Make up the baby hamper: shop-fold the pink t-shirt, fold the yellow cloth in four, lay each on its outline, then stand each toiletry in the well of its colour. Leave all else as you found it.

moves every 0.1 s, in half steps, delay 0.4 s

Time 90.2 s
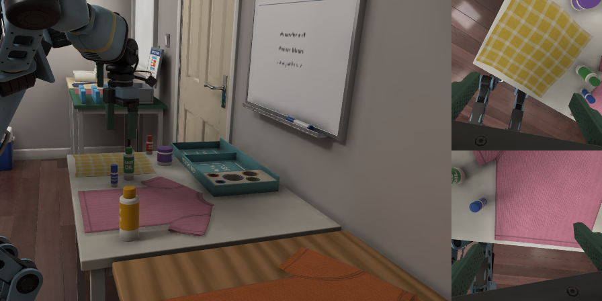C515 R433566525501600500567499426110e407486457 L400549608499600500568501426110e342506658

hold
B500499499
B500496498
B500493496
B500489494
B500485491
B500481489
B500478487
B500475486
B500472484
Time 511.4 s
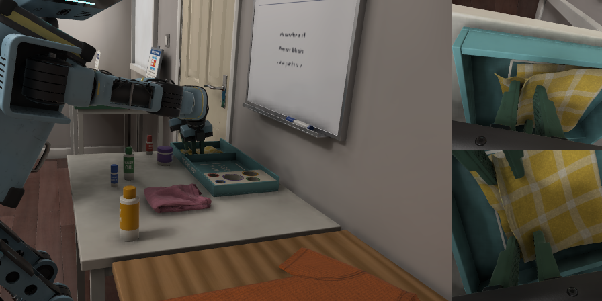C515 R480610635509595528590480538019e458544545 L469611652529593478591480538018e377551653

R488502496496500508500 L488504496496500508500
R490502495496500508500 L488504496496500508500
R490502495498500507500 L490502495496500508500
R492502496498500507500 L492502496498500507500
R494502496496500508500 L495500498498500507500
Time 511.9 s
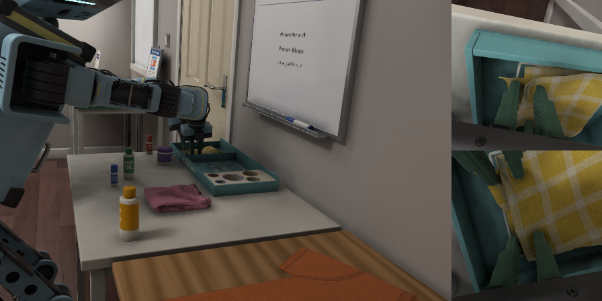C515 R478610634502597526592488538019e457545547 L467611651523594475592487538018e378550652

R496496499 L496496499
R498490501 L498488501499500503500
R500480500 L500480500
R502474499e511478494 L500474500500500500503
R502470499e511476496 L500470500
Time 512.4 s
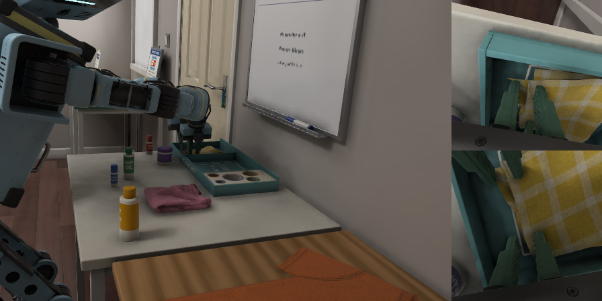C515 R476611633496597523592495538019e455545547 L465612650517595473592494538018e380550651

R502468499500500500503e509480495 L500468500
R500464500501500497500 L500464500501500497500
R500460500502500495500 L500462500502500495500
R500458500502500495500 L500458500502500495500
R503452501502500495503 L500452500502500495503
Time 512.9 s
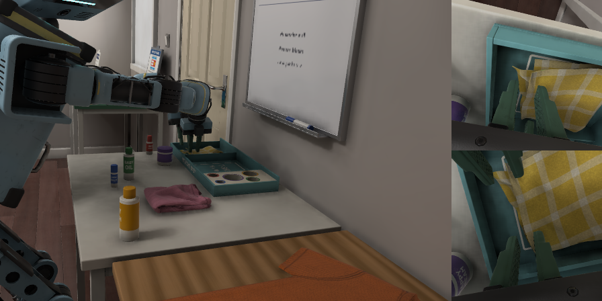C515 R476605633495597523592495538020e457542547 L465605650517595473592495538021e379548652

R501454502501500496500 L502452499502502495500
R500458500501500496500 L502460499502500495500
R500470500502500495500 L500470500501500496500
R502478499502500495500 L500478500501500496500
hold
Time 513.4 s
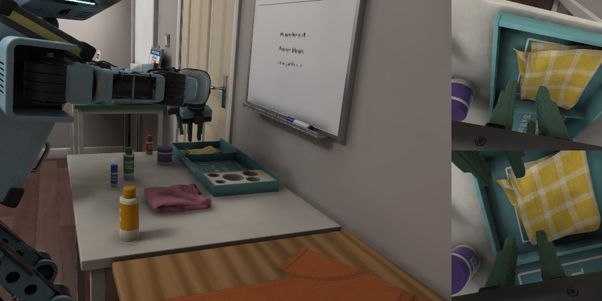C515 R476594633499597525592491538025e461536544 L465595650520595475592491538024e377543656

L501498502501500497503
R501500502 L501500502
L500500500500500500500
R500500500
hold
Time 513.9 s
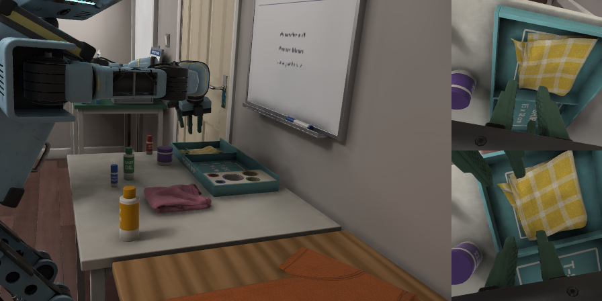C515 R476587633503597526592487538025e462532543 L465588650524594476592487538024e375540658

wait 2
R500498494500500500503 L503500501504500499495
R500496483500500500505 L505502502506500498492
R500490470 L509502501508498497500
R501488460 L513502500509498497496
R501486449e539484448 L515502501509498497500
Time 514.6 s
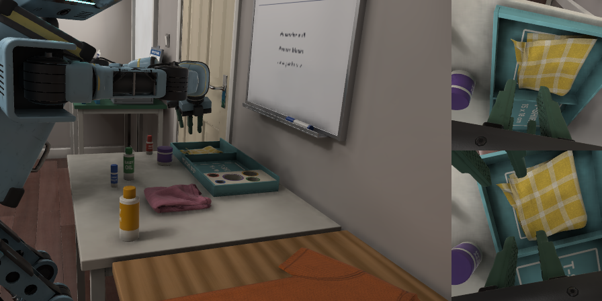C515 R476587633503597526592487538025e462532543 L465588650524594476591486538027e375540658

R500484441499500503500e539482442 L519502500507498495497
R502484432e539486436 L522502501507500495500
R503484429499500503504e536488432 L521502499509500497497
R502486427 L522504501509498497500
R502488425 L523504500508498497500
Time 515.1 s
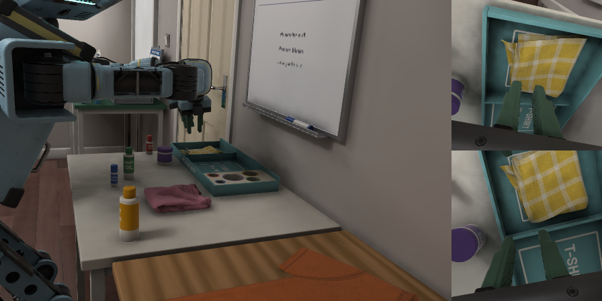C515 R476584623503596526592487538030e470530533 L468589651527595484590481538012e376540657

R504492427 L523504498508498497500
R505494430499500503503 L523504498509498497500
R504496433497500503500 L525508498509498497500
R505498428495500504500e512496438 L525510498508498497503
R507500421496500506500e511494428 L527516493508498497503
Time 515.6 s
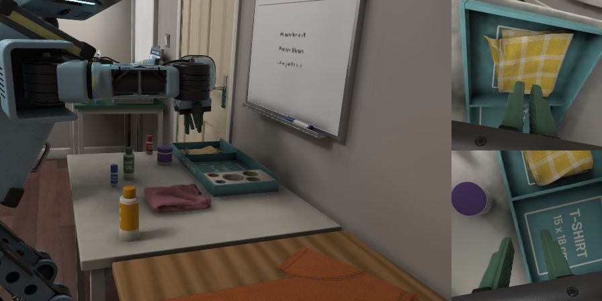C515 R476580604502597526592488538034e479527515 L474589651530595491589475537008e380539654

R509500416498500505504 L531518491508498497495
R510500412498500505500 L534522488508498497500
R511500409496500506500 L537524489508498497495
R511500411495500504500 L536526488508498497500
R510500414495500504503e491498420 L536524488509498497500
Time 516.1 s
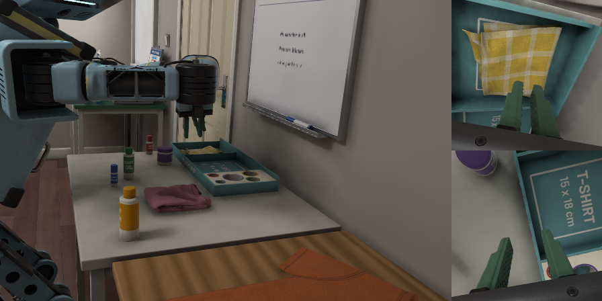C515 R478580584499597524592492538041e483526496 L481592650533594499588470537004e385539650

R510500418496500506500e488494428 L532524489509498497500
R508500425496500506500 L530524489508496497500
R507500436 L527522493508496497500
R507502447495500504504 L523520492508498497500
R506500462496500506500 L518512496508498497500
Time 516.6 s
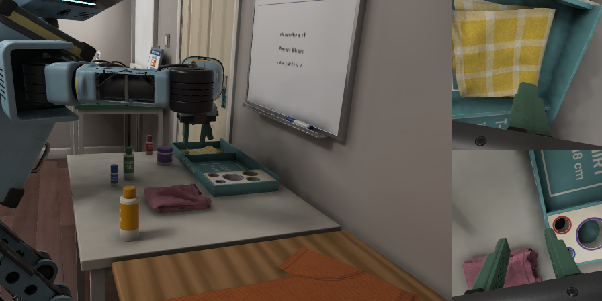C515 R480580562495598521592496538044e483527474 L489598647535594506587466536000e393541640

R502500476 L512508498508498497500
R500500489499500503500
hold
hold
hold
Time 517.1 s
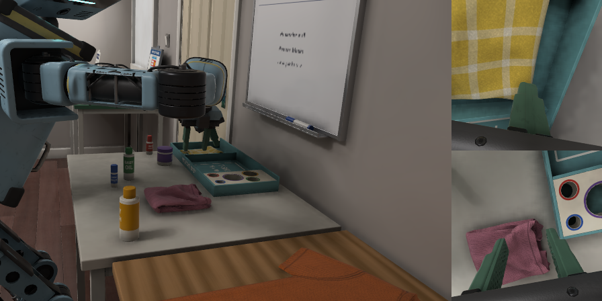C515 R482580546491598518593502538048e479527460 L496603644537592514585461535000e400543629

hold
L500502500
L500506500
L500510500
L500510500502500499500
L500510500
L500512500
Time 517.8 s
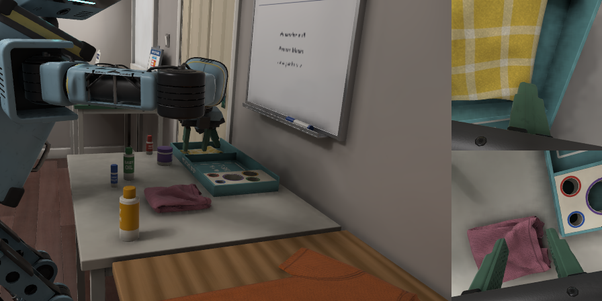C515 R482580545490598517592503538048e479527459 L497604644537592515585460535000e400543628

L500514500
L500512500
L500512500
L500512500
L499512498
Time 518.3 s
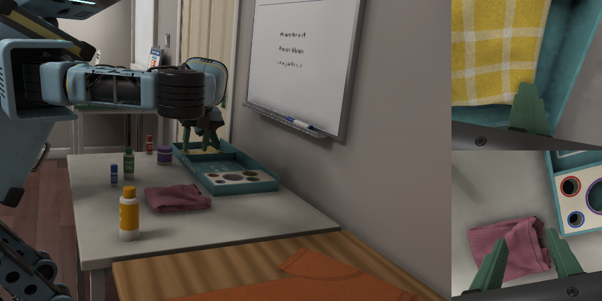C515 R482580545490598517592503538048e479527459 L497606645538591516584459535000e400544627

L500510500
L500512500
L500512500
L500510500
L500508500
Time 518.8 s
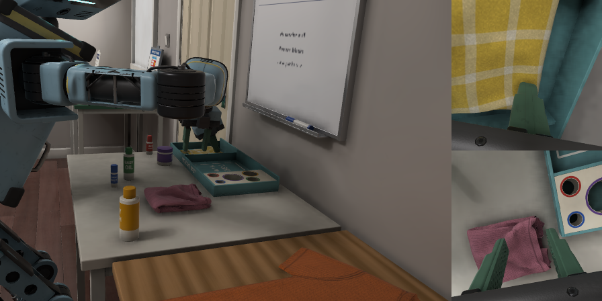C515 R482580545490598517592503538048e479527459 L497610644538591516585459535000e401546626

L500506500
hold
hold
L500494500
L498486501
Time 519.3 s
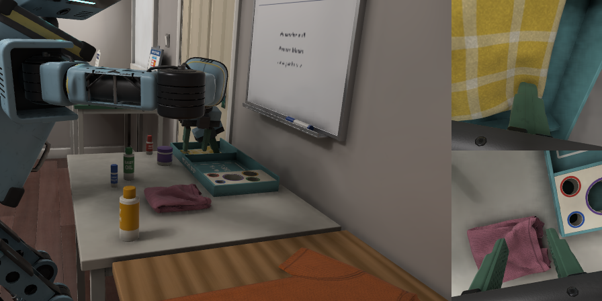C515 R482580545490598517592503538048e479527459 L497612644538591516584459535000e401547624

L499476503
L498470505
L498470505
L494478508
L492488513
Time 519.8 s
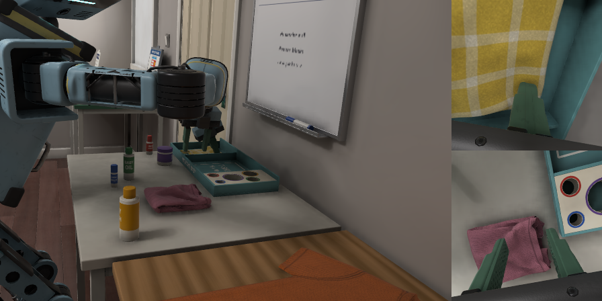C515 R482580545490598517592503538048e479527459 L496611645538591516585459535000e401546625

L489496523
L483500538
L478500546
L475500551
L477500548
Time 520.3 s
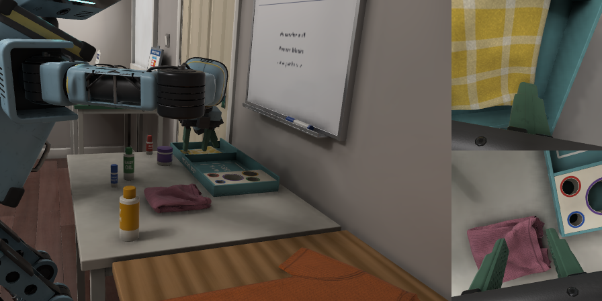C515 R482580545490598517592503538048e479527459 L495605646538591516585459534000e399544631

L483500538
L488500525
L494500513
hold
hold
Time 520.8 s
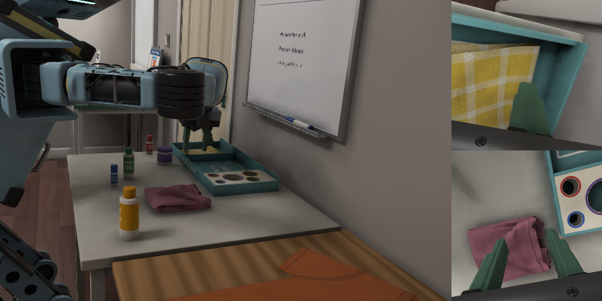C515 R482580545490598517592503538048e479527459 L489605659538591516585459535000e394544638

hold
L500504500
L500508500
L500510500
L501510502
L501512502
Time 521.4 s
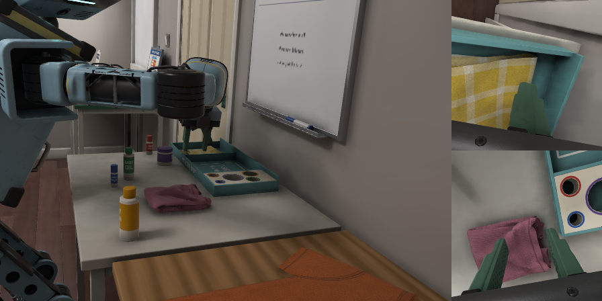C515 R482580545490598517592503538048e479527459 L488605662538591516585459535000e392544640

L500512500
L498512501
L499512503
L499512503
L500510500
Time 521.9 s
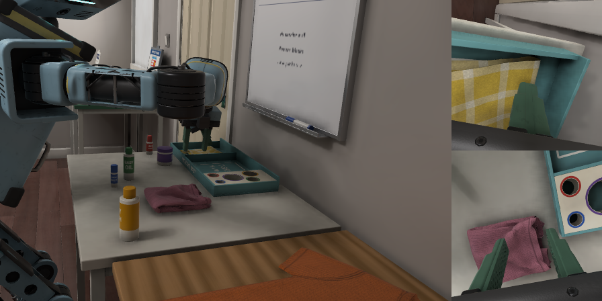C515 R482580545490598517592503538048e479527459 L489608662538591516585459535000e393545639

L500510500
L500512500
L500510500
L500508500
hold
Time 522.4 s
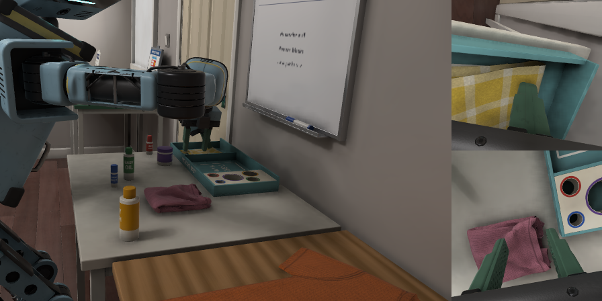C515 R482580545490598517592503538048e479527459 L488611662538591516585459535000e393547638

hold
hold
L500496500
L499486498
L498474494
L495464493
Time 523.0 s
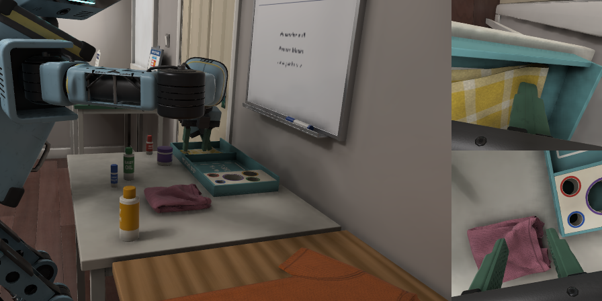C515 R482580545490598517592503538048e479527459 L488613662538591516584459535000e394548637

L494460494500498500500
L495460491498498501510
L493462486497500503507
L490462478494502506509
L486460471491502510500
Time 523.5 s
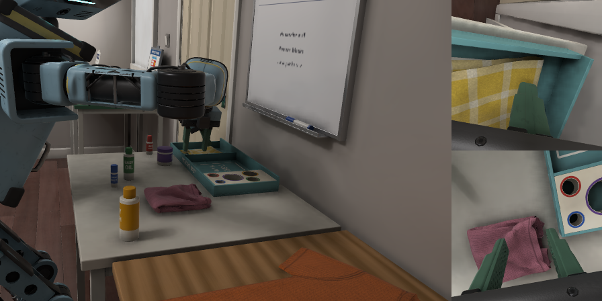C515 R482580545490598517592503538048e479527459 L488607661538591516584459535000e392545640

L481460464491502510504
L482458460493502509500
L481460458493502509504
L482462460490502508500
L483470464490502508504
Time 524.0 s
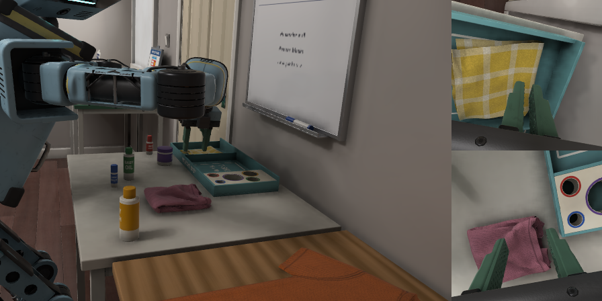C515 R482580545490598517592503538048e479527459 L485596656533594511586465536012e390540644

L488478472491502510500
L491486480493502509500
L496494489494500506500
hold
L500500500500500500500
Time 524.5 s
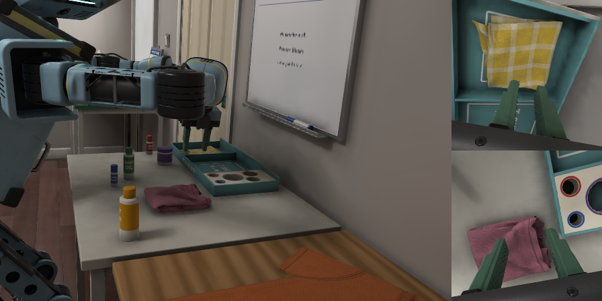C515 R482580545490598517592503538048e479527459 L480586645526597503589475537020e388535647

hold
hold
B500500499
B499496489
B498489472
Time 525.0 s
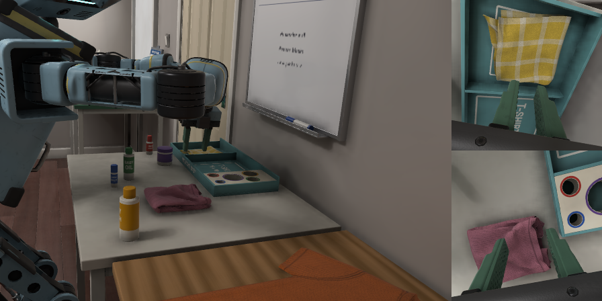C515 R482580545490598517592503538048e479527459 L479585643522597500590479538020e390534645

B497481454
B496477444
R502500495 B496477443
B496480451
B498486466
B499494485
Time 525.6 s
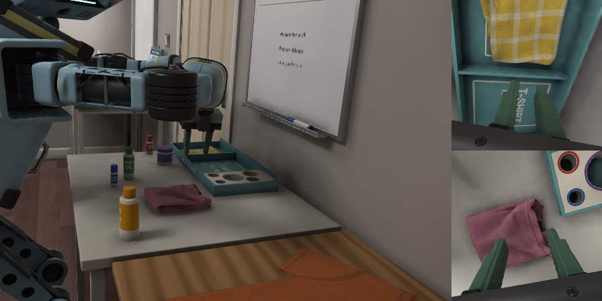C515 R484580532491598517595503531048e475527446 L489585630523597498593479531020e400534638

hold
hold
hold
hold
hold
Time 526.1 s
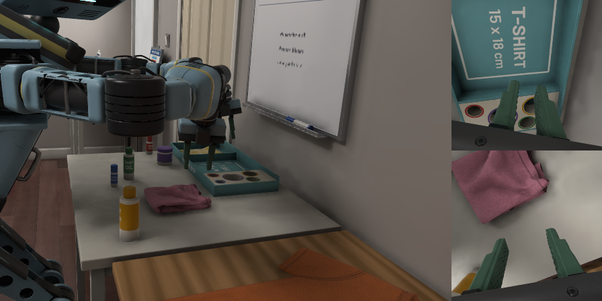C515 R487580502494598519599503516048e465527419 L506585599522597496596479516020e420534621

hold
hold
R501502502500498500500 L498500494496498501503
R501504504500496500500 L494502487495496504505
R500506506500494500500 L490504478494496506500
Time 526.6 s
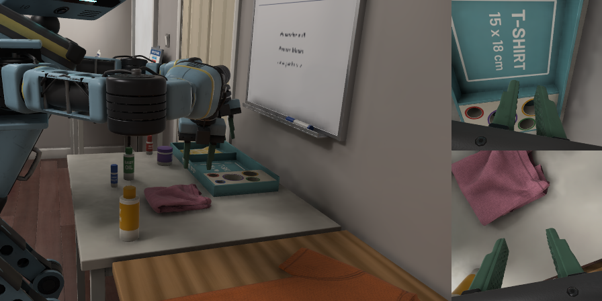C515 R487580503494598519599503516048e465527420 L506585600522597495596479517020e419534622

R500506511500494500500 L485506469493496505500
R500508513500494500500 L479506459493494505500
R501512516498494501500 L477508453493494505505
R504514518499496503500 L475510445494496506500
R505516520501496502500 L473512440494496506500
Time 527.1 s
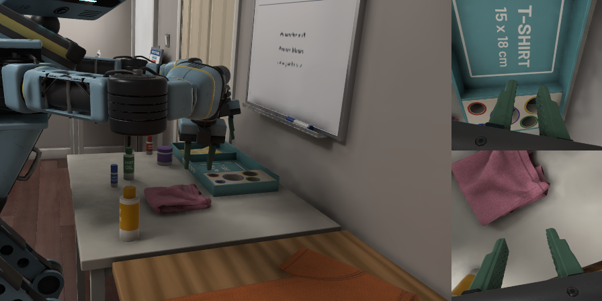C515 R487580504493598519598503519048e465527421 L505586597520598493596482519025e419534621

R503516520500494500500 L471512434493496505500
R503516522500494500500 L468510433493494505504
R502516525500494500500 L467510431493494505500
R504516524500494500500 L469512428493496505503
R503516522500494500500 L469512428494496506500
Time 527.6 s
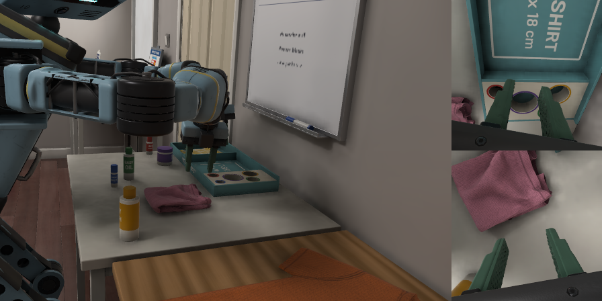C515 R488584508491598518597504524048e468529425 L499588584516598488596488525030e419537621

R503516522500496500500 L467512431494496506500
R503516520500496500500 L469510435493496505500
R503516520500494500500 L472510438493496505505
R504514518500494500500 L474510443493496505500
R503512516500494500500 L476510449493494505500
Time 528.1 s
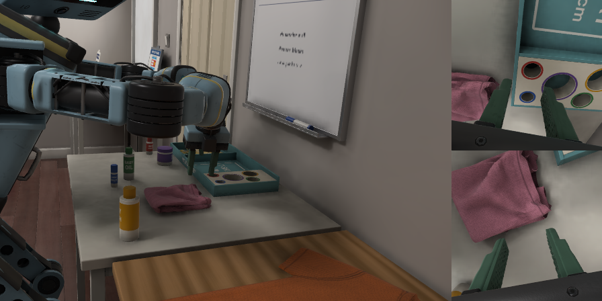C515 R489588514490598517595504529048e471531431 L490591565512598483595493530037e420540619

R503510514500496500500 L480506456493494505500
R500508513500496500500 L483504464494496506505
R501506508500494500500 L487504475494496506500
R501504504500494500500 L492504484493496505500
R501502502 L497500492
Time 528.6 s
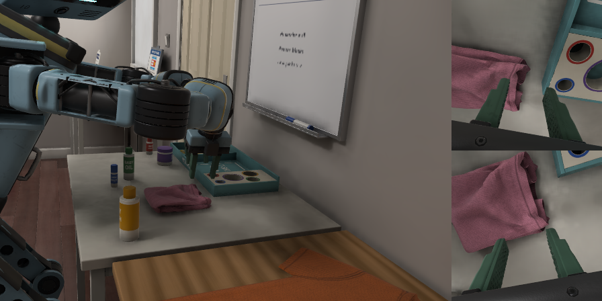C515 R490592519489598516594505534048e473533437 L482593549509597477594499534042e421544615

hold
L500500500500500500500
hold
hold
R500504500499500504500 L500504500499500503500
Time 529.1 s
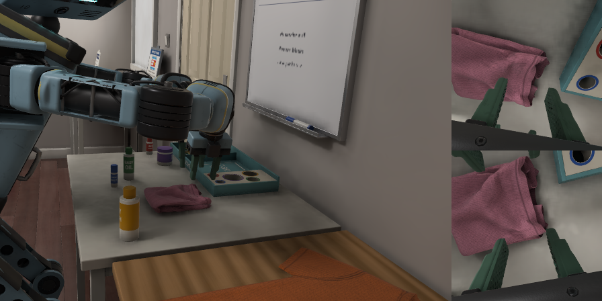C515 R490593521488598516592505538048e474534439 L479594543506596473592505538047e421546613

R500510500498500507500 L502510499498500505500
R503518501496500508500e505500513 L504518499498500507500
R505522502498500505500 L504524501498500507500
R506526504498500505500 L505528502498500507500
R508528504498500507503 L507528502498498505503
R505528502498500507500 L506528500496500506500
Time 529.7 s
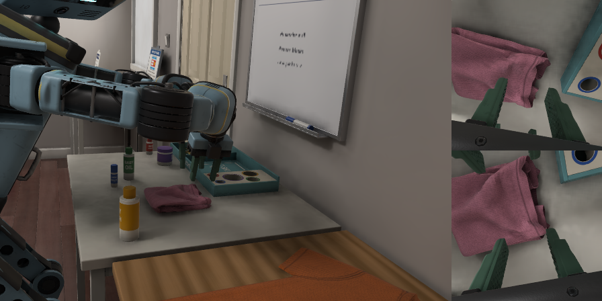C515 R490595521485598515592508538048e474534440 L480596543504596471592508538047e422546612

R505526502498500507500 L504526501496500508500
R503520501496500508500 L504520499498500507500
R503512501498500505500 L502514499498500505500
R501506502499500503500 L500506500499500503500
R500502500
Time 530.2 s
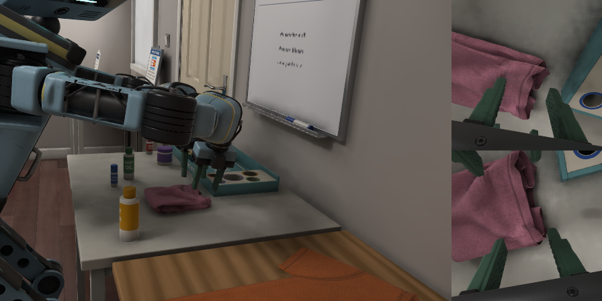C515 R492602522479597513592515538051e475537444 L481603543497595469592515538050e422550609

hold
hold
L502502499
R500504500 L502504499
R500508500 L500506500
R500510500 L500508500
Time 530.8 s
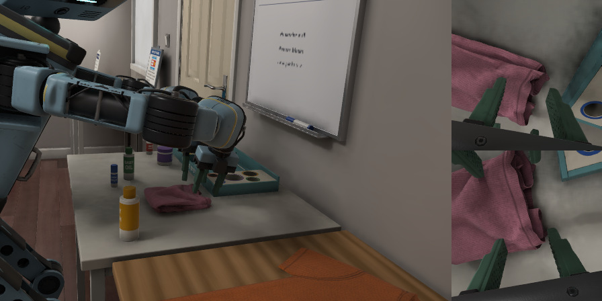C515 R492604522476596511591519537051e475539446 L481605543494595468591518538050e422551607

R500510500 L500510500
R500512500 L500512500
R500512500 L500512500
R500512500 L500512500
R500510500 L500510500
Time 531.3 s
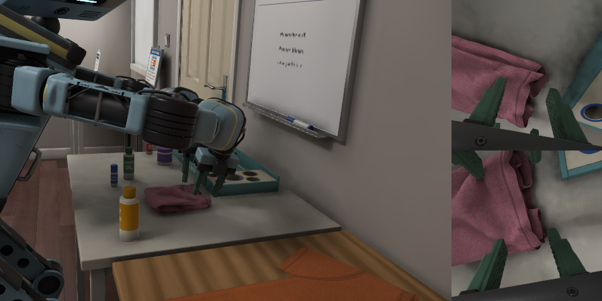C515 R492605522476596511591518537051e475539446 L481607543494595468591518538050e422552607

R500510500 L502510499
R500512500 L502510499
R500512500 L500512500
R500512500 L500512500
R500508500 L500510500
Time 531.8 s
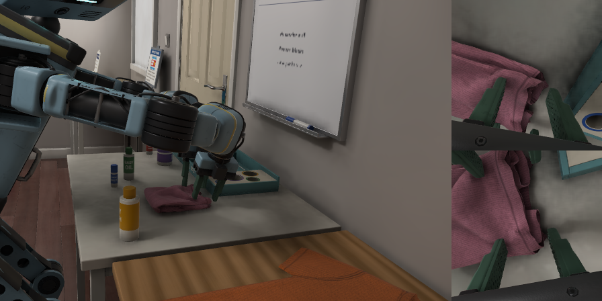C515 R492609522476596511591518537051e475541447 L481610543494595468591518538050e422553606

R500506500 L500506500
R500504500499500498500
R500502500
hold
hold
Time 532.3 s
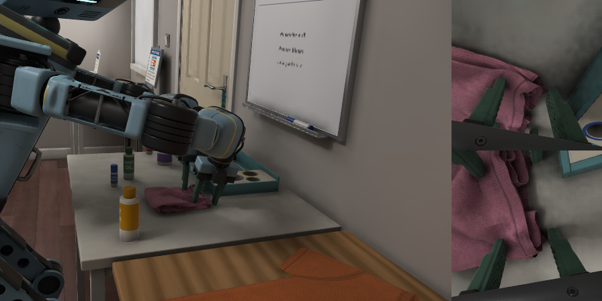C515 R492612522476596511591519537051e475542447 L482613543494595468591518538050e422555605

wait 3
R500502500 L499504498
R498506501 L499506498
R498510501 L499508498
R498510501 L501508497
L501508497
hold
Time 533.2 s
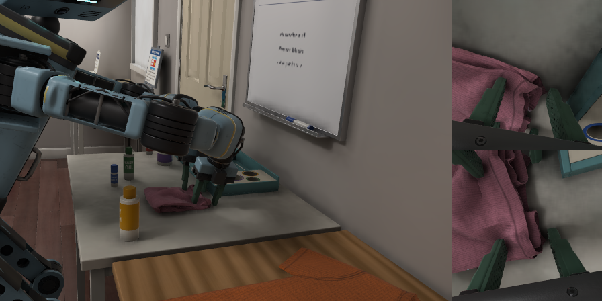C515 R492612522477597511591518537051e475543447 L482613543494595468591518538050e422555605

hold
hold
hold
hold
R498510501501500502500 L499508498500500500500
R498508501502500499500 L499506498499500498500
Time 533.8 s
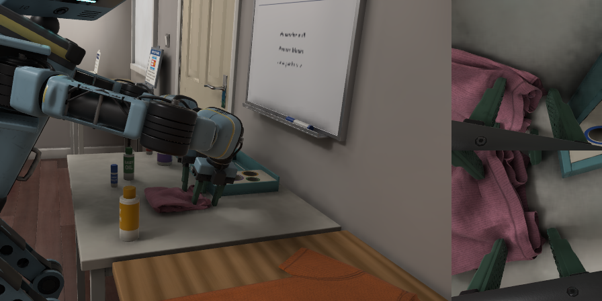C515 R492612522478597511591517537050e475543447 L481614543495595468591518538050e422555605

L499506498501502497500
R498508501501498497500 L499508498501502497500
R498510501
R498508501502500499500 L499506498499500498500
hold
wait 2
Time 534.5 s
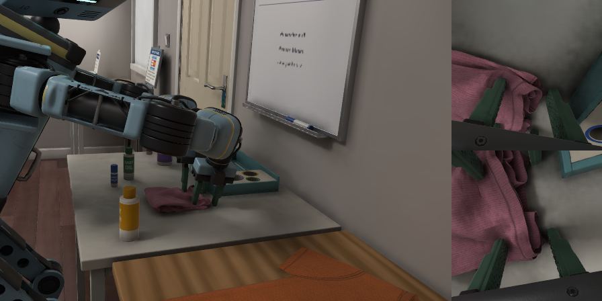C515 R492613522480597512592514537050e475543446 L481614542497595470591515538050e422555606

R498508501 L501506497
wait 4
R496508501499498503496 L499506498498500501495
L497506497499500503500
R494508500499500504494 L496506495499502503490
R493508498 L494506496498502505490
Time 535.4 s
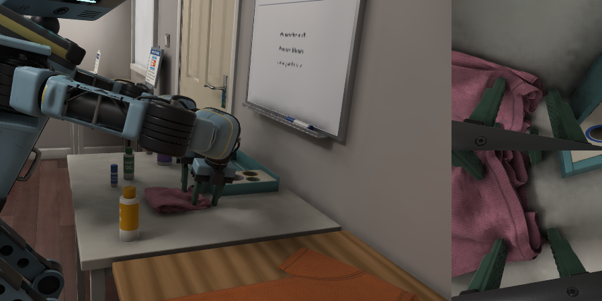C515 R492613522481597513592513537050e475543445 L481614542498595470591514538050e421555606

R490508497498500507496 L492506494498500505490
L492508494498500505500
R490508497498498507495 L492506496498500505490
R488508496496498508500 L492506496496500508490
R490508495496500508496 L492506496498500507497
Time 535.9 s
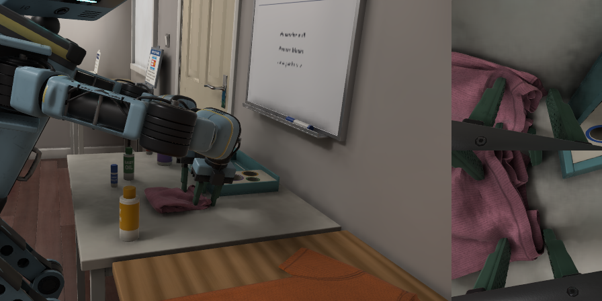C515 R492613522480597512592514537041e475543446 L481614542497595469591515538051e421555606

R490508497 L492506496
R490508497499500504495 L492506496499502503496
R488508496 L492506496
R492508496499500503496 L493506498499500503495
R492508496 L493506498
